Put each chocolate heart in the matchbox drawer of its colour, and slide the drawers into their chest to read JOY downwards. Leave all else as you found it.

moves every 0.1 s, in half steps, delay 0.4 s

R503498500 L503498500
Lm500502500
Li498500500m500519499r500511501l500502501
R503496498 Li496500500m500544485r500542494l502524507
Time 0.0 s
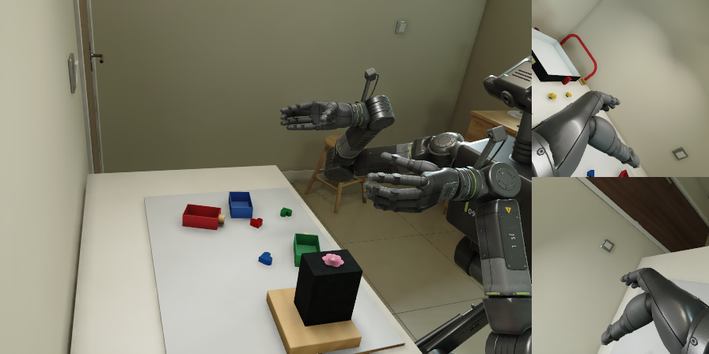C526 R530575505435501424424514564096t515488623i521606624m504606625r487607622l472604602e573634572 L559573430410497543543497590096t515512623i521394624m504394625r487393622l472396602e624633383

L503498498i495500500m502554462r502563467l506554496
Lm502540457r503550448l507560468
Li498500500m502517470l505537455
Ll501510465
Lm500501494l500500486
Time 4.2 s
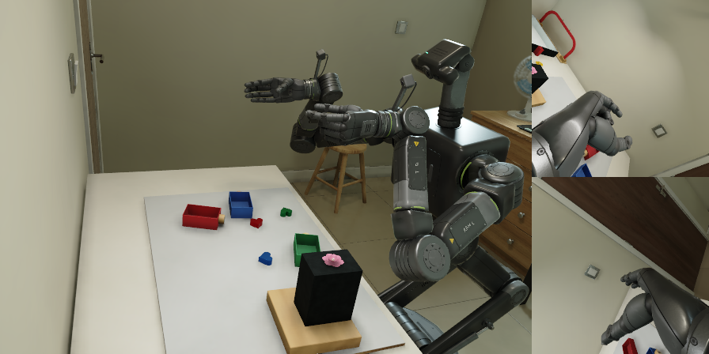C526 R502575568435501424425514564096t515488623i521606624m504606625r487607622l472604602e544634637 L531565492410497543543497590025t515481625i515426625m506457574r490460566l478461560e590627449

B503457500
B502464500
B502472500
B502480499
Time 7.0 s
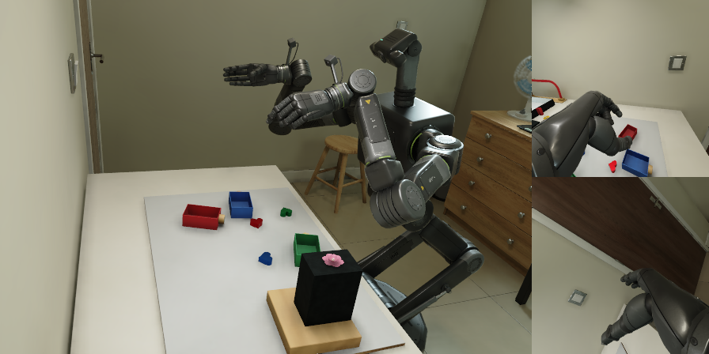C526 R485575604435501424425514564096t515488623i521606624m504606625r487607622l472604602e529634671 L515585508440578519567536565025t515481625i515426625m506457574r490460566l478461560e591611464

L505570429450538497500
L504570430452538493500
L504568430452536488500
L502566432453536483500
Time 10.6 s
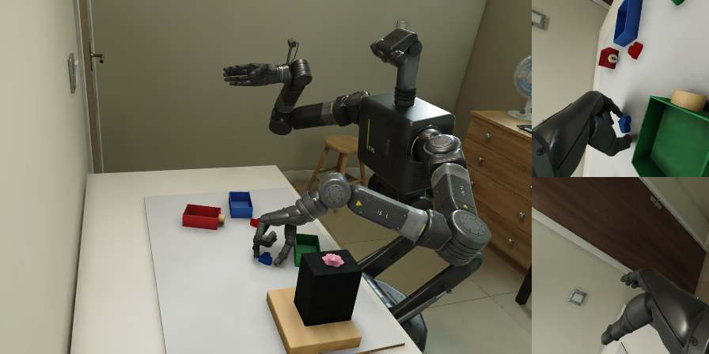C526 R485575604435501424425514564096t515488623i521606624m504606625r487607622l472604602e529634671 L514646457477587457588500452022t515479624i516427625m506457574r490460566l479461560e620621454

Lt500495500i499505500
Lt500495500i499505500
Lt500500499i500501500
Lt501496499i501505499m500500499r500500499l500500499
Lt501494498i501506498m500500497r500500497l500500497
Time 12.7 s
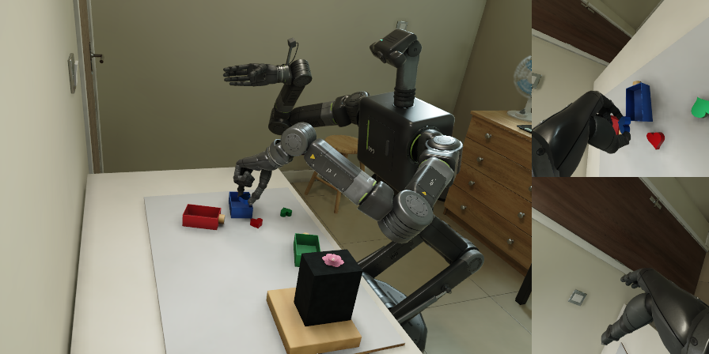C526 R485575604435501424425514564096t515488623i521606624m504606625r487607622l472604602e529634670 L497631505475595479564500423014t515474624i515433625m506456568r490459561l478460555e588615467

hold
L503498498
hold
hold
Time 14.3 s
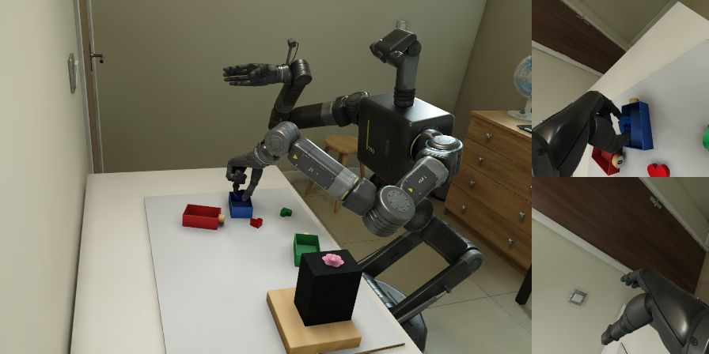C526 R485575604435501424425514564096t515488623i521606624m504606625r487607622l472604602e529634671 L495639512479597484559500420014t515474624i515433625m506456568r490459561l478460555e584620471

hold
Lt499496499i501505499r500499499
hold
Lt500498500i501502500r500500499
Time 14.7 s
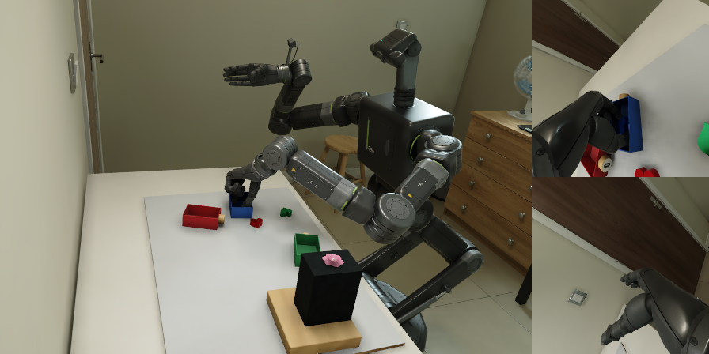C526 R485575604435501424425514564096t515488623i521606624m504606625r487607622l472604602e529634671 L495645512479597484559500420014t515474624i515433625m506456568r490459561l478460555e585622471

L501498502498500501500t501500500i499500500r500501501
Lt501501500i499499500
Lt501501500i500498500
L502496499t500502500i500497500
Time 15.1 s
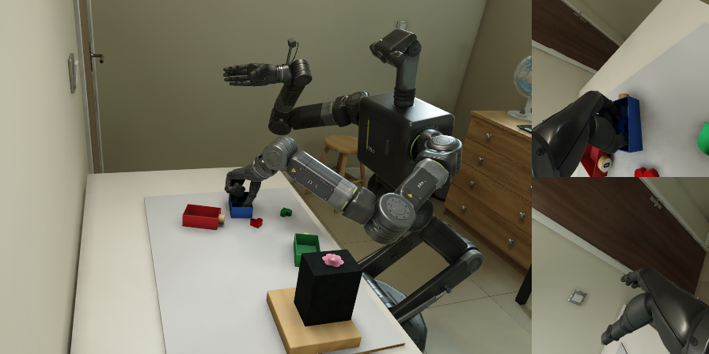C526 R485575604435501424425514564096t515488623i521606624m504606625r487607622l472604602e529634671 L495645512479597484559500420014t514474624i515433625m506456568r490458561l478460555e585622471

L502496499502500499500t500503500i500497500
L502482499t500503500i500497500m500500502r500500501l500500501
L503460500m500501503r500500502l500500502
L512442499504498509500t500502500i500498500m500501503
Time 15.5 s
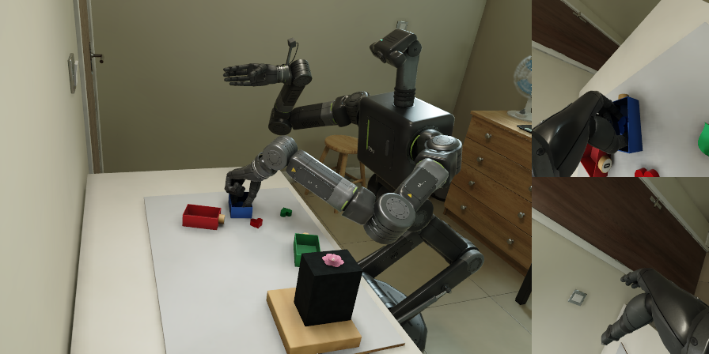C526 R485575604435501424425514564096t515488623i521606624m504606625r487607622l472604602e529634671 L495645512479596484559499420017t515475624i515431626m506456568r490459561l478460555e585622471

L528438497509494523500m500500504r500500502l500500502
L549452492518486531500m500499503r500500502
L569476489530480535500r500500502
L582494487539476523500l500501501e621540449
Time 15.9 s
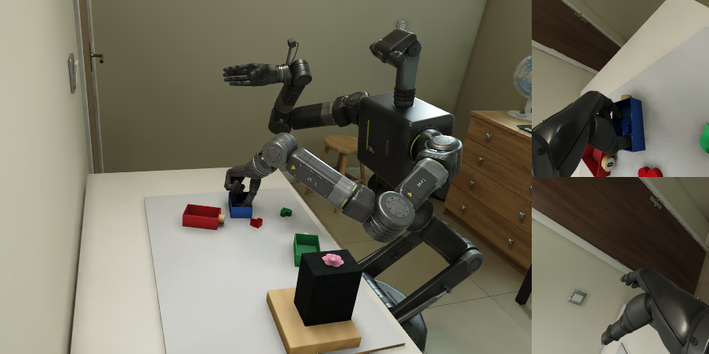C526 R485575604435501424425514564096t515488623i521606624m504606625r487607622l472604602e529634671 L495640512479597485559500420021t515478624i515428626m506457571r490460563l478460557e585620470

L585498488545476504500e611522459
L576496489545478484500
L562500490542482467500r500500501l501500501
L543496491536488454500
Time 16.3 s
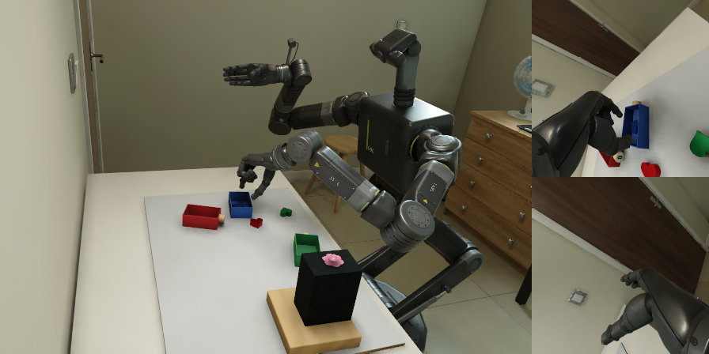C526 R485575604435501424425514564096t515488623i521606624m504606625r487607622l472604602e529634671 L505633511460591496565525428023t515479624i515427626m506457574r490460565l478460558e604626460

L530498493530494449500
L522500496524498445500
L520506497523498444500
L518516501518500450500
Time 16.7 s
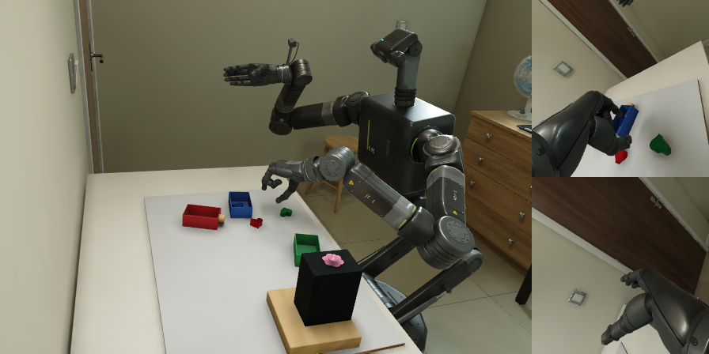C526 R485575604435501424425514564096t515488623i521606624m504606625r487607622l472604602e529634671 L519633509471594518579534449023t515479624i515427626m506456574r490460566l479461559e615626456

L516532505512500462500
L512532506506500478500
L507518502503500490500
hold
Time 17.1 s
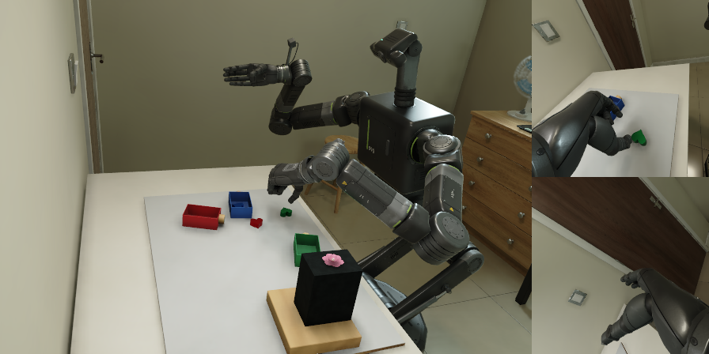C526 R485575604435501424425514564096t515488623i521606624m504606625r487607622l472604602e529634671 L525633509507593535589511455023t515480624i515427626m506456574r490460566l479461560e609624458

hold
hold
hold
hold
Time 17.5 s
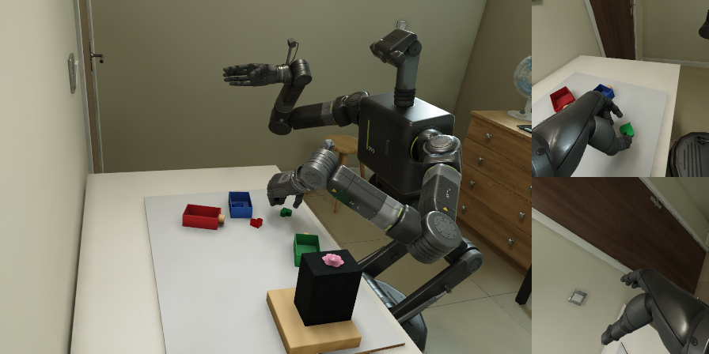C526 R485575604435501424425514564096t515488623i521606624m504606625r487607622l472604602e529634671 L527639510520590539589500455023t515480624i515427626m506456574r490460566l479461560e607625458

L501498502
hold
hold
L501498502
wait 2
L504510505
L505524506
L508530507
L506528505
L506520505
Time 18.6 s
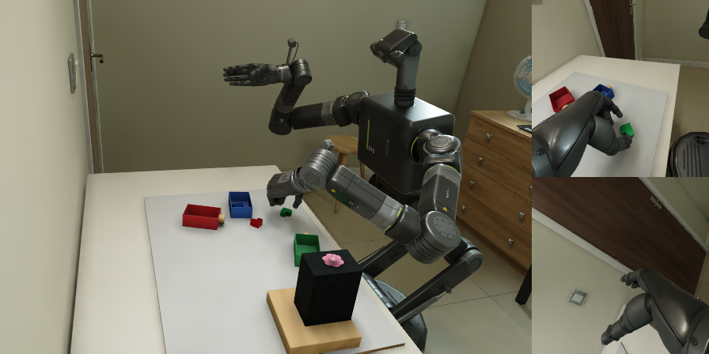C526 R485575604435501424425514564096t515488623i521606624m504606625r487607622l472604602e529634671 L527639510520590539589500455023t515480624i515427626m506456574r490460566l479461560e607626458

L504516505
L502508503
hold
hold
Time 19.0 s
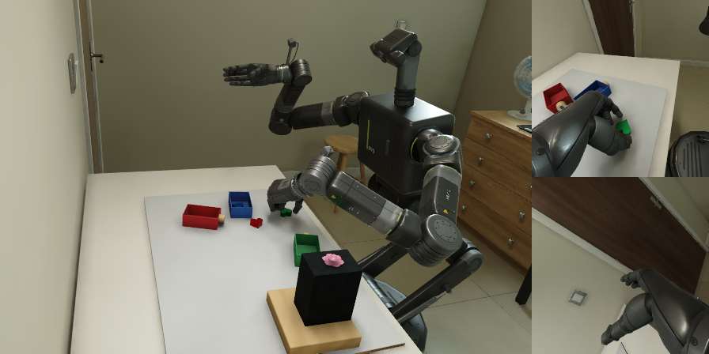C526 R485575604435501424425514564096t515488623i521606624m504606625r487607622l472604602e529634671 L528645511520590539589500455023t515480624i515427626m506456574r490460566l479461560e609628459

Lt500498500i500503500
Lt500496500i500506500
hold
Lt500496500i500506500
Lt500496500i500506500
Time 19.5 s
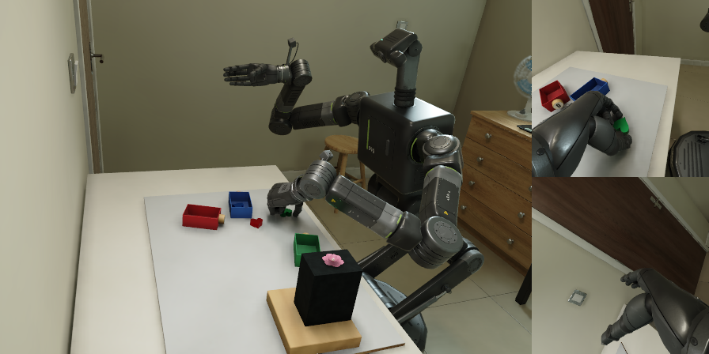C526 R485575604435501424425514564096t515488623i521606624m504606625r487607622l472604602e529634671 L528646512520590539589500455023t515479624i515427626m506456574r490460566l479461560e610629459

Li500506500
Lt500498500i500504499
Lt500494498i501508497m500500498r500500497l500500498
L503494500i501506498m500500497
L503472498500496500500t500496499i500503499m500500497r500500497l500500497
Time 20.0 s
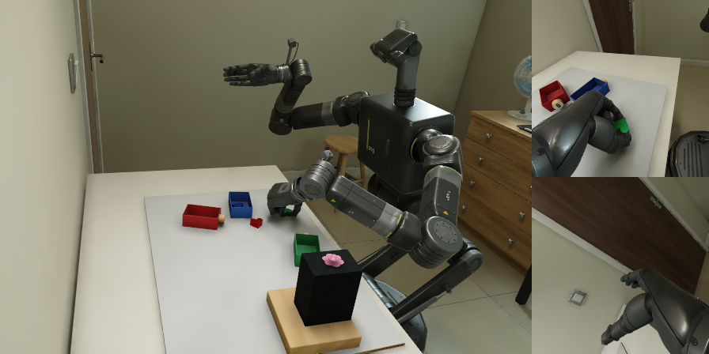C526 R485575604435501424425514564096t515488623i521606624m504606625r487607622l472604602e529634671 L528646512520590539589500455015t515476624i515434626m506456574r490460566l479461560e610629459

L506448491500490500500m500500497r500500497
L509442471500472500500m500500497l500500498e526466481
L513454453500454500500r499499498l500499498
L519470441498442501500
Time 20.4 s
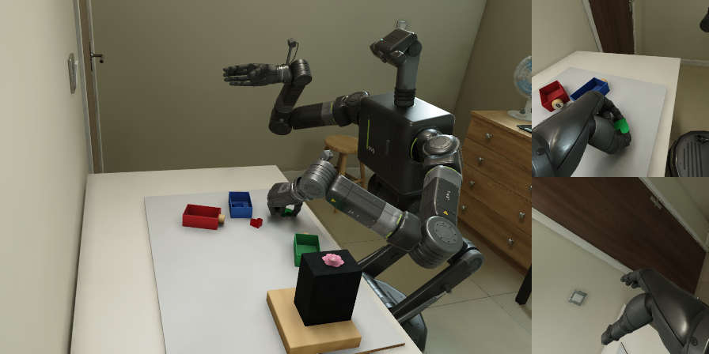C526 R485575604435501424425514564096t515488623i521606624m504606625r487607622l472604602e529634671 L528645512520590539590500455015t515476624i515435625m506456571r491460563l479461557e609628459

L520482439497440500500
L518488440497440500500
L518488440496438501500
L518490443494438499500
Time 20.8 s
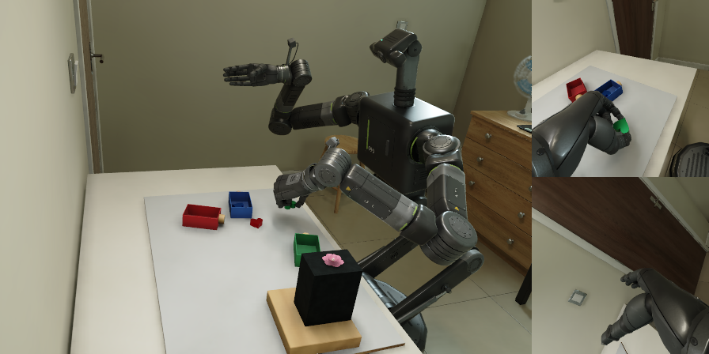C526 R485575604435501424425514564096t515488623i521606624m504606625r487607622l472604602e529634671 L530636503508590543598500482015t515476624i515434625m507456569r490459561l478460555e619622454

L518490443493438498500
L516490441493438498500
L515490442493438498500
L516490444494440495500
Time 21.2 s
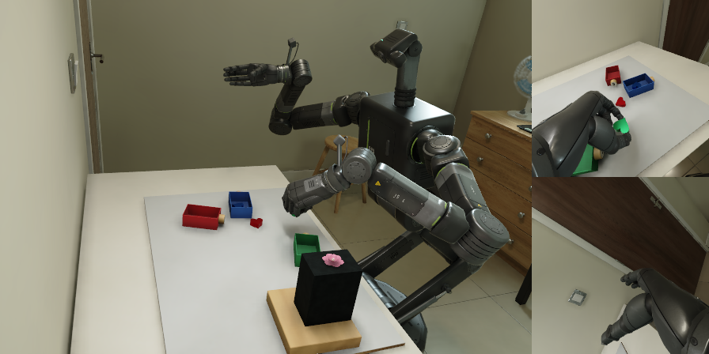C526 R485575604435501424425514564096t515488623i521606624m504606625r487607622l472604602e529634671 L533634491490591540597500525015t515476624i515434625m507456568r490459561l478459555e631617451

L514490445492440493500
L514492445490440490500
L512498449491442487500t500495499i501505499m500500499
L511514460493454488500t500494499i501506499r500500499e470500502
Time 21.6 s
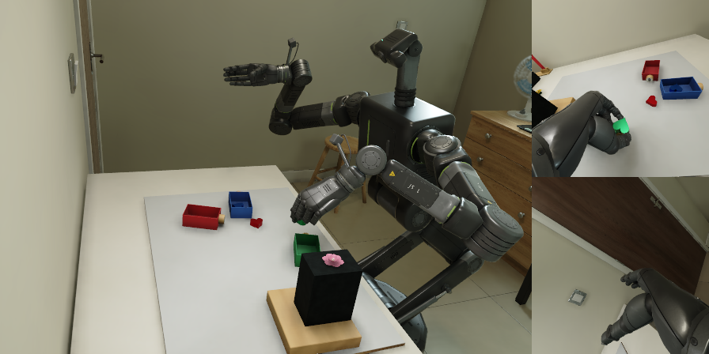C526 R485575604435501424425514564096t515488623i521606624m504606625r487607622l472604602e529634671 L535632478477593528577500563015t515476624i515434625m507456568r490459561l478459555e635614451

L507528472494468492500t500493499m500500498l501500499
L505522486498484497500t501494499r500499498
L503510498t501496499i501504499r500499499
Lm500500501
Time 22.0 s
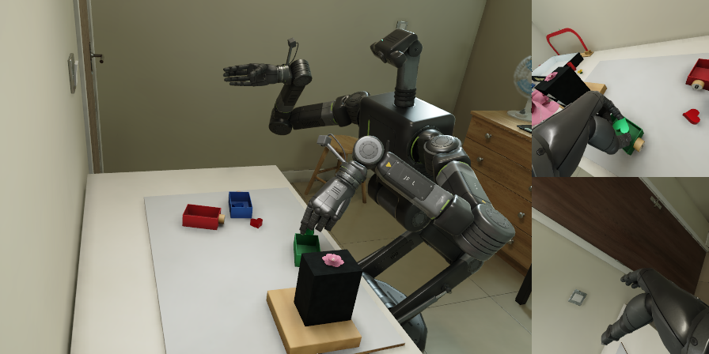C526 R485575604435501424425514564096t515488623i521606624m504606625r487607622l472604602e529634671 L537633467476596514548500588015t515476624i515435625m507456568r490459560l478459555e629614451

L501498502499500498500r500500501l500500501
L501498502i500504499
hold
L501510502
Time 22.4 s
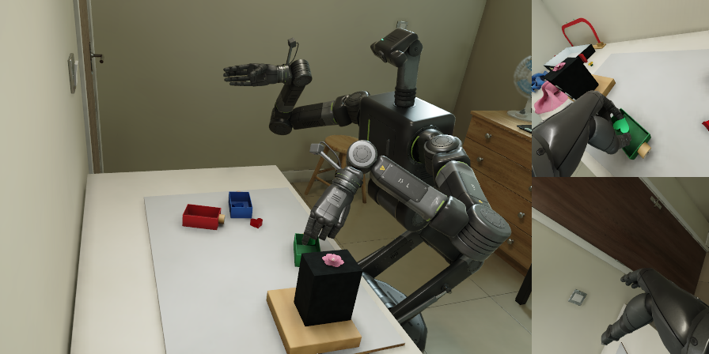C526 R485575604435501424425514564096t515488623i521606624m504606625r487607622l472604602e529634671 L538636465476596511541500591015t515476624i516434626m507456567r490458559l479459554e628615451

L501532502
L504546502
L504540502
L501524502
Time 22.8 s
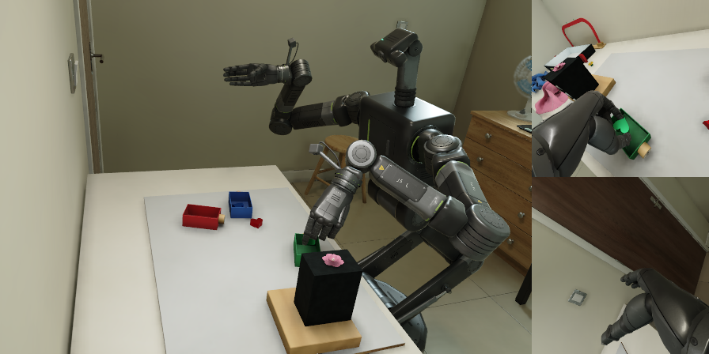C526 R485575604435501424425514564096t515488623i521606624m504606625r487607622l472604602e529634671 L538637465477597510541500591015t515475624i515434625m507456567r490458560l478459555e628615451

L501510502
hold
hold
hold
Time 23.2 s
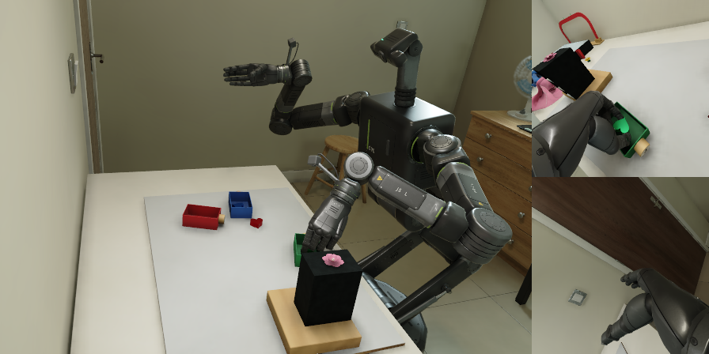C526 R485575604435501424425514564096t515488623i521606624m504606625r487607622l472604602e529634671 L538645465477597511541500591015t515475624i515434625m507456567r490458560l478459555e630617452

Lt500498500i500502500
L500496500499500498500t500499500i500501500
Lt500501500i500499500
Lt500502500i500498500
L501496502501500502500t500503500i500498500
L502492503t500503500i500497500
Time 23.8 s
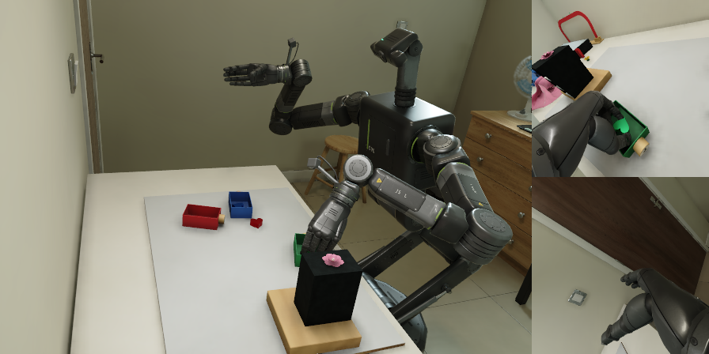C526 R485575604435501424425514564096t515488623i521606624m504606625r487607622l472604602e529634671 L538645465477597510541500591016t515476624i515434626m507456567r490458560l478459555e630617452

L502470503i500495500m500500502r500500502l500500502
L500448503498502504500t500501500m500501504r500502503
L491438514492510516500m500500505r500502503
L478446528487520529500m500500504r500501503l500500502
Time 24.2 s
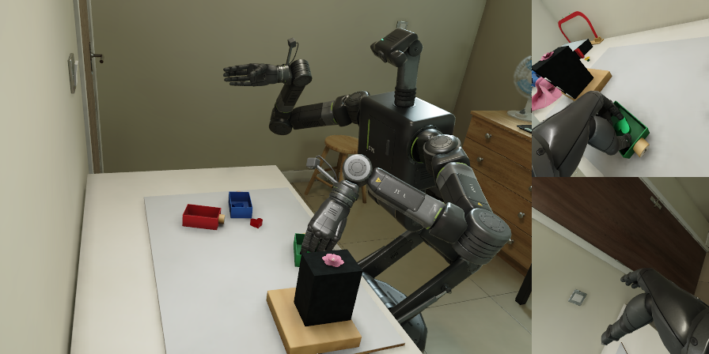C526 R485575604435501424425514564096t515488623i521606624m504606625r487607622l472604602e529634671 L538645465477597511541500591019t515478624i515432626m507456568r490458560l478459555e630617452

L465466543484532536500
L452486553485544533500r500500502
L441498558490552524500r500500501l500501501e503508500
L433498561498560511500m499500501
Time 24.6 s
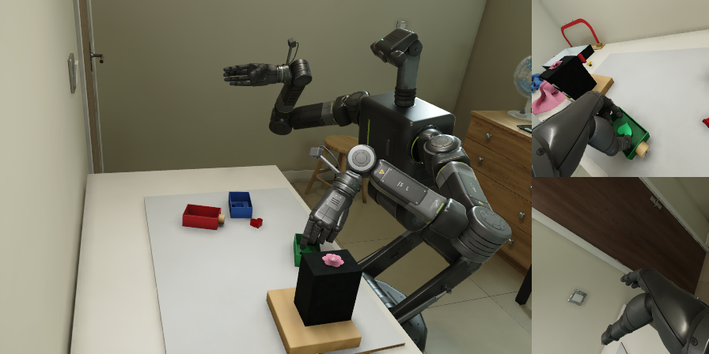C526 R485575604435501424425514564096t515488623i521606624m504606625r487607622l472604602e529634671 L536635467471595508545506589023t515479624i515427626m507457572r490460563l478459557e630616451

L431498558507562500500l501501501
L431498555513560491500
L438502548517554480500
L447506543520548473500
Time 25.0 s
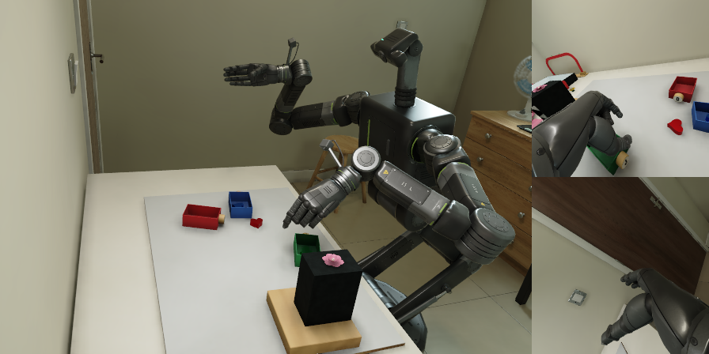C526 R485575604435501424425514564096t515488623i521606624m504606625r487607622l472604602e529634671 L525633477455589513567524570023t515480624i515427626m507457573r490460566l478460559e630617452

L466520535516534478500
L480532527511520487500
L493526515
L499508506502502499500
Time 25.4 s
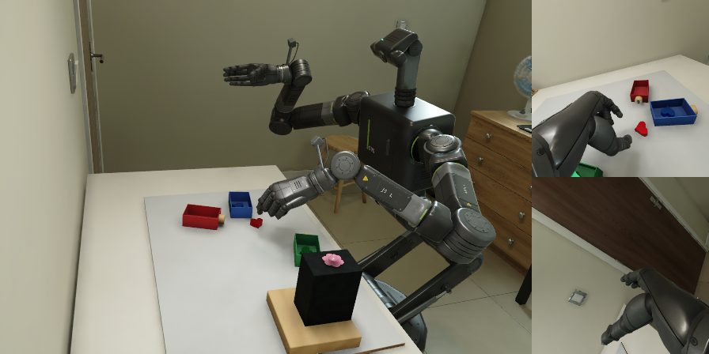C526 R485575604435501424425514564096t515488623i521606624m504606625r487607622l472604602e529634671 L512633489474590536591510539023t515480624i515427626m506457574r490460566l479461559e615619454

hold
L502498499
hold
L501506502
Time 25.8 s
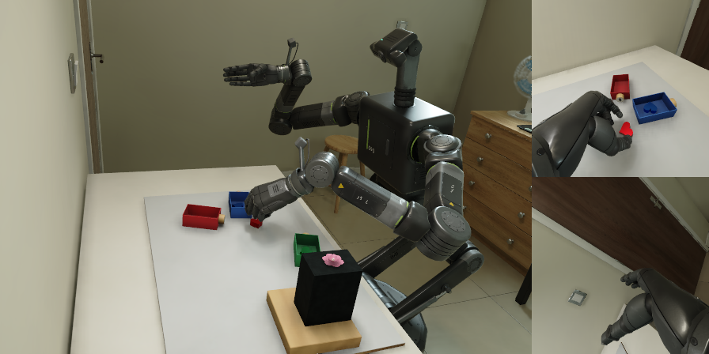C526 R485575604435501424425514564096t515488623i521606624m504606625r487607622l472604602e529634671 L509638494487588545596500528023t515480624i515427626m506457574r490460566l479461559e611621456

L501518504
L500526507
L499528508
L499524508
L500520507
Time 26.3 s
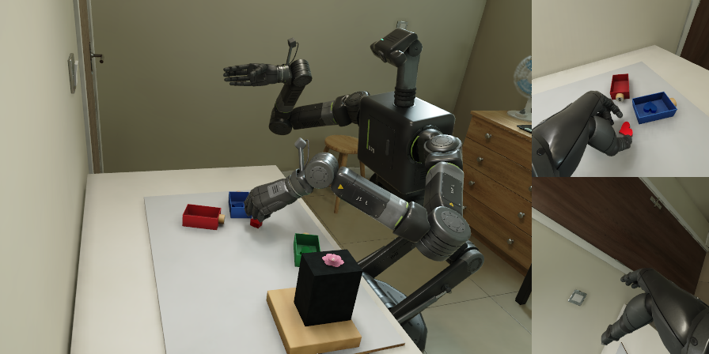C526 R485575604435501424425514564096t515488623i521606624m504606625r487607622l472604602e529634671 L509639494487588545596500527023t515480624i515427626m506457574r490460566l479461559e611621456

L502512506
hold
hold
hold
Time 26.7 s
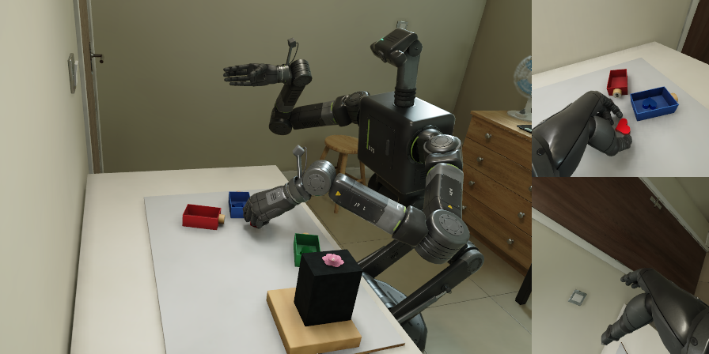C526 R485575604435501424425514564096t515488623i521606624m504606625r487607622l472604602e529634671 L508645495487588545596500527023t515480624i515427626m506457574r490460566l479461559e611624457

Lt500496500i500507499
hold
Lt500496501i500506500
Lt500499500i500501500
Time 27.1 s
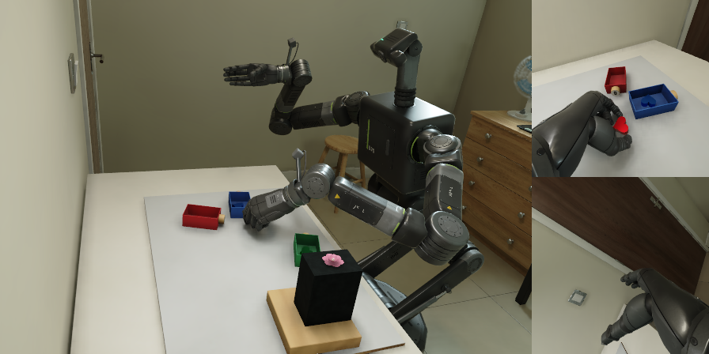C526 R485575604435501424425514564096t515488623i521606624m504606625r487607622l472604602e529634671 L508646495487588545596500527023t515480624i515427626m506457574r490460566l479461559e611624457

Lt500495499i500505499m500500498r500499499l500500499
Lt501493498i501507498m501500497r500500497l500500497
L500484500t501492498i501508498m501500497
L498460501m500500497r500500497l501500497
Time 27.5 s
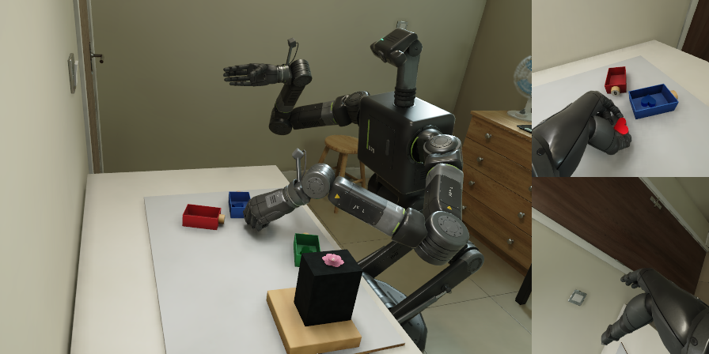C526 R485575604435501424425514564096t515488623i521606624m504606625r487607622l472604602e529634671 L508646495487588545596500527018t515477625i515431626m506457574r490460566l479461559e611624457

L487434499500498500500m500500497r500500497
L470420500500496500500t500493499m500500497r500500497l501499498e456464507
L443420497497494500500m500500497r500500497l500500498
L419434497493492498500
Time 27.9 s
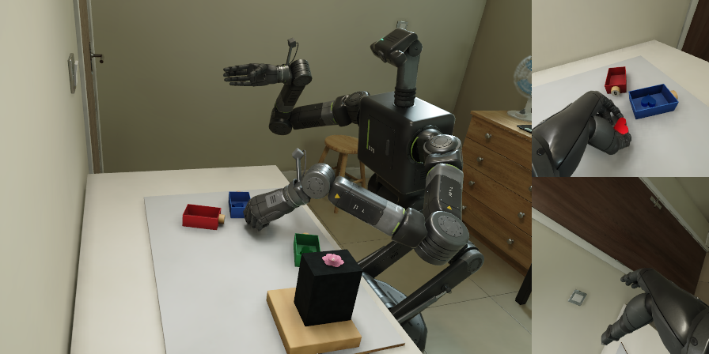C526 R485575604435501424425514564096t515488623i521606624m504606625r487607622l472604602e529634671 L508645495487588545596500528017t515476624i515432625m507457571r490460563l479461557e610623457

L400456496489488495500m500500497r500499498l500499498
L392476497484486495500
L397500498478488494500
L413522499475490493500m500499499r499498499
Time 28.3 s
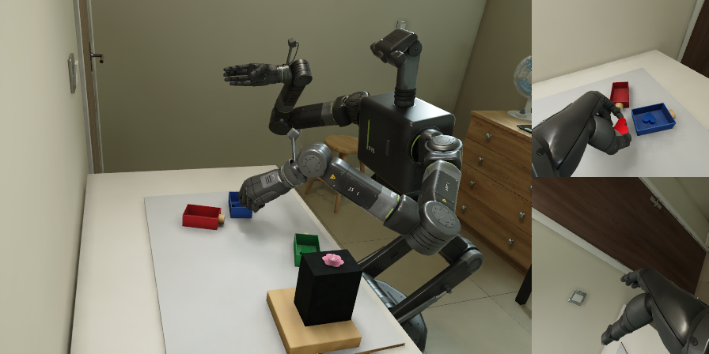C526 R485575604435501424425514564096t515488623i521606624m504606625r487607622l472604602e529634671 L500630495486589544595500530017t515477624i515432625m507457567r490460559l479460554e597616461

L437542499478492494500
L464548499486494498500
L486540498
L498522497497498500500
